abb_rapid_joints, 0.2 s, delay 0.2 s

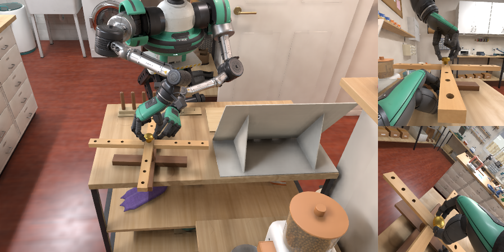R joints 108 35 -106 66 73 -109 127, 594 -333 126, -1 0 -100, -19 -98 0, 24, tips 16 28 124, 24 66 125, 6 68 125, -10 43 56, -22 42 51. L joints 53 0 -77 81 -20 -39 108, 505 -281 37, 26 -73 -63, -89 6 -44, 5, tips 15 -37 124, 24 -57 126, 6 -57 125, -10 -40 66, -22 -39 60. Torso joints 232. Base. Camera 1340 -564 757, -71 36 -61, 43 90 3
T_ROB_R: MoveAbsJ [108.3,34.9,-105.7,66.3,73.3,-108.7,127.0], vmax, fine, tool0;
T_ROB_R: g_MoveTo 23.8;
T_ROB_R: Set_thumb [15.5,28.1,123.7];
T_ROB_R: Set_index [23.7,65.9,125.4];
T_ROB_R: Set_middle [5.7,67.9,125.2];
T_ROB_R: Set_ring [-10.1,43.4,55.8];
T_ROB_R: Set_little [-21.8,41.6,50.6];
T_ROB_L: MoveAbsJ [53.0,-0.4,-77.0,81.4,-20.0,-38.9,108.0], vmax, fine, tool0;
T_ROB_L: g_MoveTo 4.8;
T_ROB_L: Set_thumb [15.0,-37.1,123.7];
T_ROB_L: Set_index [23.8,-56.9,125.7];
T_ROB_L: Set_middle [6.4,-56.8,125.1];
T_ROB_L: Set_ring [-10.2,-40.4,65.6];
T_ROB_L: Set_little [-21.7,-39.3,59.8];
Set_torso [231.6];
Set_base [0.0,0.0,0.0];

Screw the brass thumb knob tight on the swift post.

T_ROB_R: MoveAbsJ [112.0,44.0,-108.0,82.1,67.1,-97.5,110.7], vmax, fine, tool0;
T_ROB_R: g_MoveTo 28.9;
T_ROB_R: Set_thumb [15.5,25.0,123.9];
T_ROB_R: Set_index [24.4,68.5,125.6];
T_ROB_R: Set_middle [6.2,71.1,125.7];
T_ROB_R: Set_ring [-10.0,43.0,55.7];
T_ROB_R: Set_little [-21.1,40.8,51.3];
T_ROB_L: MoveAbsJ [52.8,-0.4,-77.3,80.9,-20.1,-38.9,107.9], vmax, fine, tool0;
T_ROB_L: g_MoveTo 16.7;
T_ROB_L: Set_thumb [6.5,-24.6,125.7];
T_ROB_L: Set_index [23.8,-57.2,125.6];
T_ROB_L: Set_middle [6.4,-57.4,125.7];
T_ROB_L: Set_ring [-10.3,-40.3,65.6];
T_ROB_L: Set_little [-21.0,-39.1,59.0];
